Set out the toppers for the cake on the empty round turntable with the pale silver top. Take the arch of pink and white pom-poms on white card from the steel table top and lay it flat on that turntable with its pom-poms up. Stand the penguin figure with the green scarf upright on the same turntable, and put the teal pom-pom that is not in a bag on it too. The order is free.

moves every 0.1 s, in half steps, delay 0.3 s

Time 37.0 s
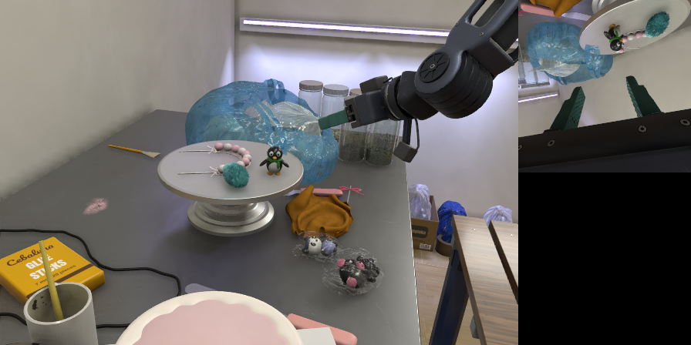C524 R535559444445547569422501437060e644432407

done
